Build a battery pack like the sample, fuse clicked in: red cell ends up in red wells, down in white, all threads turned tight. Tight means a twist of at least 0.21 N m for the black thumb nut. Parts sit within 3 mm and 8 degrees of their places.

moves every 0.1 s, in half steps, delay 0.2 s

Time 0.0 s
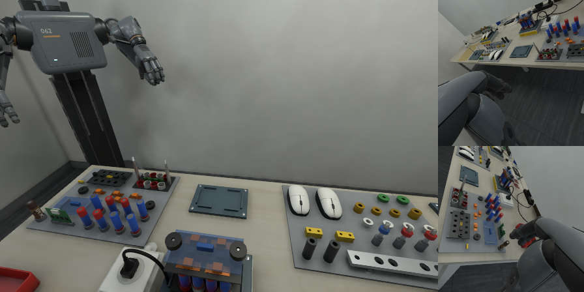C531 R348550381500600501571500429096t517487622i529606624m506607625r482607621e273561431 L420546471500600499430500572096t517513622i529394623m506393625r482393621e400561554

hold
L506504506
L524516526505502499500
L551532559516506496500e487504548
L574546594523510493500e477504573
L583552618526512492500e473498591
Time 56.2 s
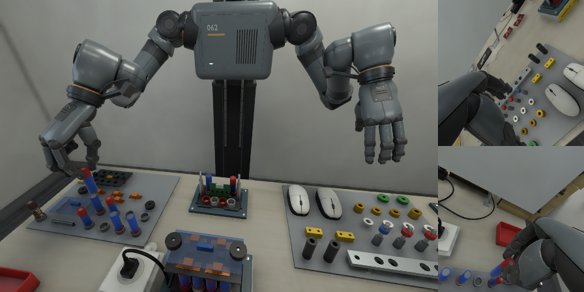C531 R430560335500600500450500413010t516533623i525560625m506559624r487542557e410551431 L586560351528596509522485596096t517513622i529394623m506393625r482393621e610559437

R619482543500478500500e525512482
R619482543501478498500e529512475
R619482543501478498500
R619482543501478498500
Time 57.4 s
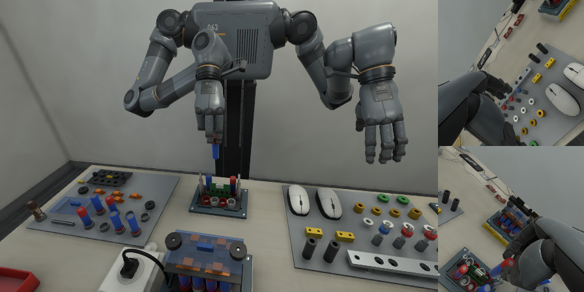C531 R495566361501600499500499400010t516533623i525560625m506559624r486543556e422558427 L586560351527596509522485596096t517513622i529394623m506393625r482393621e610559438

R497576501500488500500
R497554501500494500500e485498521
R498528499e489498510
R498510499
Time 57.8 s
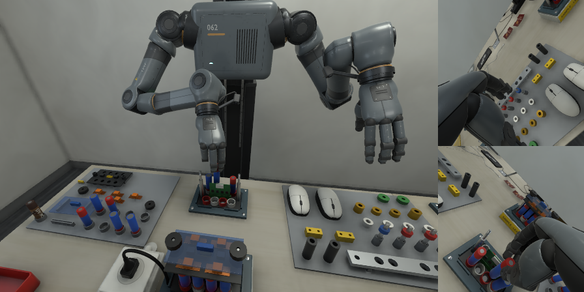C531 R495585361502600499511499401010t516533623i525560625m506559624r486543556e418559435 L586560351528596509522485596096t517513622i529394623m506393625r482393621e610559438

hold
hold
R500500500501498498500
R497502501502490497500
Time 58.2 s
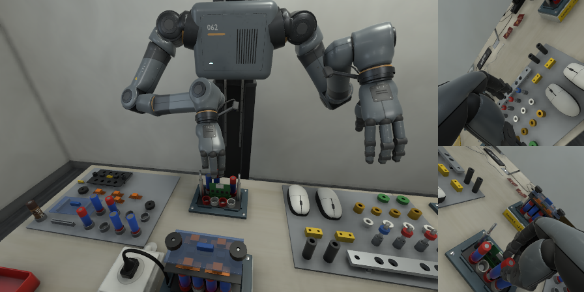C531 R495588361502600498511498401010t516533623i525560625m506559624r486543556e417559435 L586560351527596509522485596096t517513622i529394623m506393625r482393621e610559438

R497504501502484497500
R497508501
R499510502
R500512500
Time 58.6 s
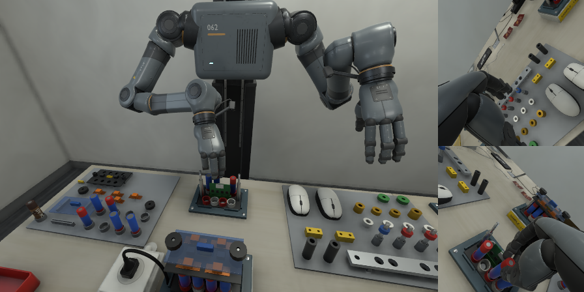C531 R495589361504600500519499402010t516533623i525560625m506559624r486543556e415557436 L586560351528596509522485596096t517513622i529394623m506393625r482393621e610559438

R500512500
R500512500
R500510500
R500508500
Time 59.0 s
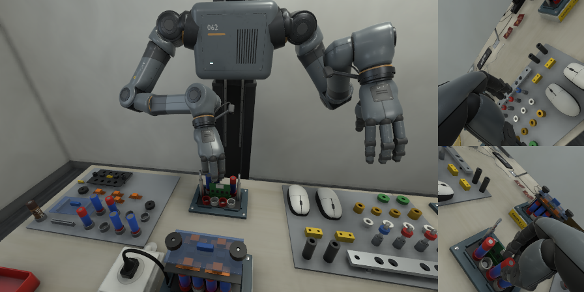C531 R495592361504600500519499402010t516533623i525560625m506559624r486543556e415558437 L586560351528596509522485596096t517513622i529394623m506393625r482393621e610559438

R500506500
hold
hold
Rt501508498i500494498m500498499
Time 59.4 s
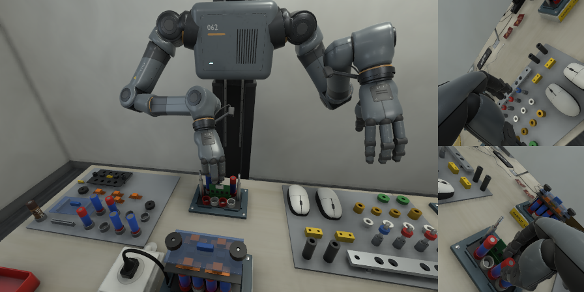C531 R495593361504600500519499402010t516533623i525560625m506559624r486543556e415558437 L586560351528596509522485596096t517513622i529394623m506393625r482393621e610559438

Rt500502500i500499500m500499500
Rt500499500i500501500m500501500
Rt500499500i500502500m500502500
R500500500t500498500i500502500m500503500
Rt500498500i500503500m500503500
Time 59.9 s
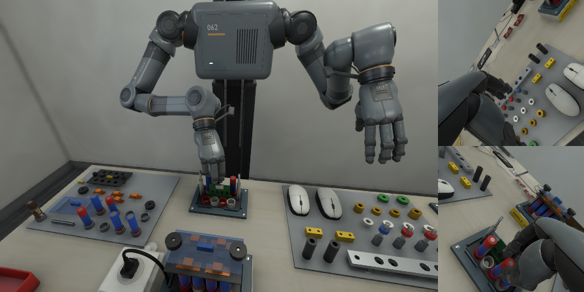C531 R495593361504600500519499402013t516532624i525561625m506560624r486543556e415558437 L586560351528596509522485596096t517513622i529394623m506393625r482393621e610559438

Rt500496499i500504499m500505500
Rt500497500i500503500m500505501
Rt500498500m500505501
Rm500505501
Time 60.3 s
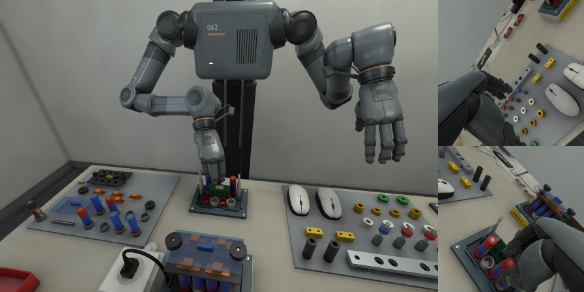C531 R495593361504600500518499402018t516529623i525565625m506562623r486543556e415558437 L586560351528596509522485596096t517513622i529394623m506393625r482393621e610559438

Rm500505501
hold
R498494499
R498474499m500505502
R496450495
R486434489m500499501r500498504
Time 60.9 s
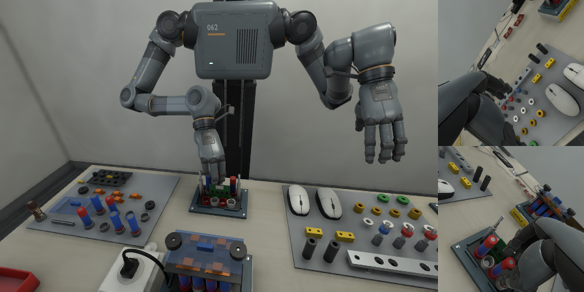C531 R495591361504600500518499402023t516527624i525566625m506566624r486543556e415558437 L586560351528596509522485596096t517513622i529394623m506393625r482393621e610559438

R467436478500502500500t501501500m500497500r500499505
R442464465502504501500r500499505e471472490
R425492455502504501500r500499506
R417508448499504502500r500499505
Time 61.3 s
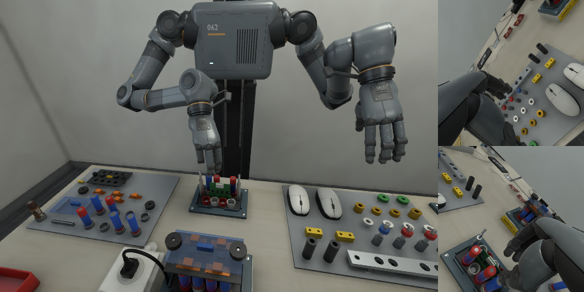C531 R490579357504600500517499402022t516528624i525566625m506566625r487541560e411554433 L586560351527596509522485596096t517513622i529394623m506393625r482393621e610559438

R419518449499504502500r500499504
R419520449501504503500r500500502
R419520449502504501500
R419520449500504500500r500500501
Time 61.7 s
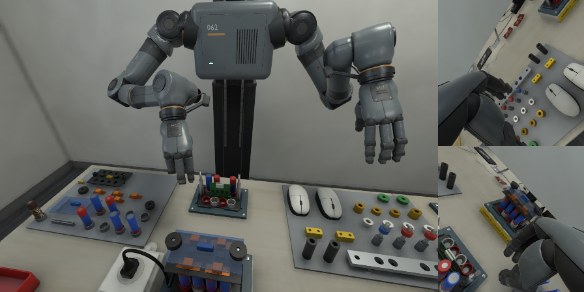C531 R472582346503600501515500401021t517528624i525566625m506566625r487540566e405549435 L586560351528596509522485596096t517513622i529394623m506393625r482393621e610559438

R420520451499504502500
R425518455499504502500
R433514460
R447512468499502502500
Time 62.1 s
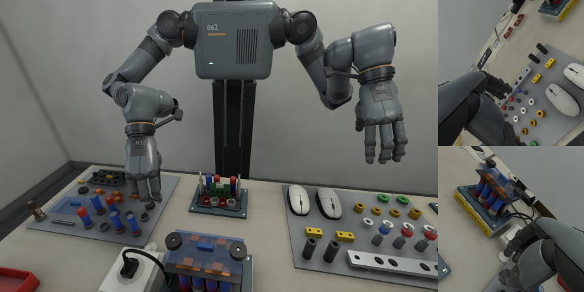C531 R454586335502600501512501401021t517528624i525566625m506566625r487540567e403545435 L586560351528596509522485596096t517513622i529394623m506393625r482393621e610559438

R463508476
R483504490
R497500498
hold
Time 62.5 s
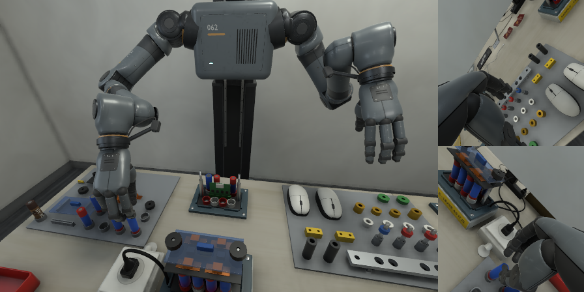C531 R444589328501600501510501401021t517528624i525566625m506566625r487540567e402544433 L586560351528596509522485596096t517513622i529394623m506393625r482393621e610559438

hold
R502516501500502500500
R502532501
R499534502
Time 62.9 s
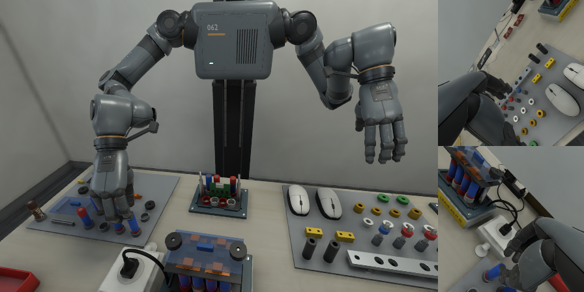C531 R444590328501600501510501400021t517528624i525566625m506566625r487540567e402544433 L586560351528596509522485596096t517513622i529394623m506393625r482393621e610559438

R500526500
R500514500
hold
hold
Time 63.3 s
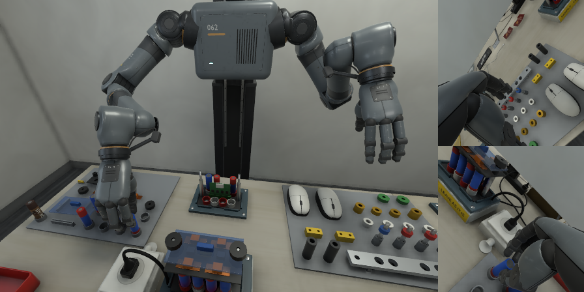C531 R444596328501600501510501400021t517528624i525566625m506566625r487540567e404546434 L586560351528596509522485596096t517513622i529394623m506393625r482393621e610559438

Rt500503500i500495500m500497500
Rt500505500i499493500m500494500
Rt500505500i499492499
Rt500505500i499492499m500494500
Rt500500499i500498499m500494499
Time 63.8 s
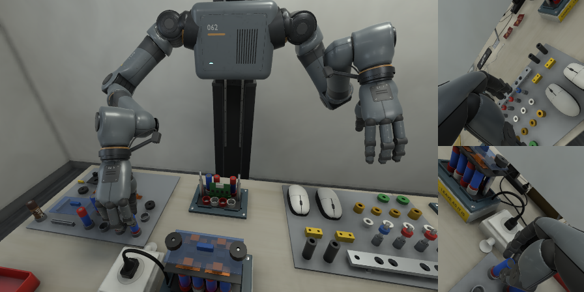C531 R444595328501600501510501400013t517531624i525560625m506561625r487540567e404546434 L586560351528596509522485596096t517513622i529394623m506393625r482393621e610559438

Rt501505499i500497499m500498499
Rt501510497i500496498m500498498r500500498
Rt501512497i500495499r500500497
Rt501510497m500497498
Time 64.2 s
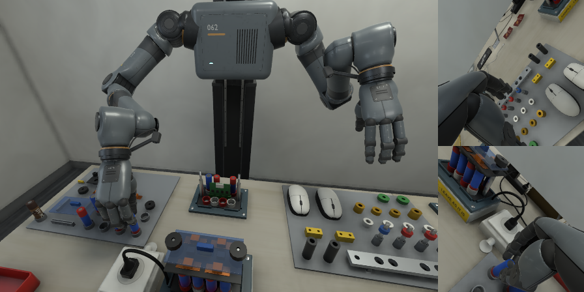C531 R444595328501600501510501400012t517531624i525559625m506559625r487540566e404546434 L586560351528596509522485596096t517513622i529394623m506393625r482393621e610559438

Rr500500497
Rr500500497
Rt501508498
Rr500500497
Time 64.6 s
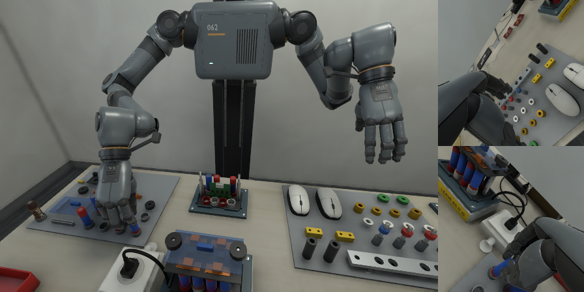C531 R444596328501600501510501400011t517532623i525559625m506560624r487540563e404546434 L586560351528596509522485596096t517513622i529394623m506393625r482393621e610559438

R500496500
R500474500e491486495
R500448500501502503500r500501497e486478492
R500418500501506503500e485474486
R502394501500510500500
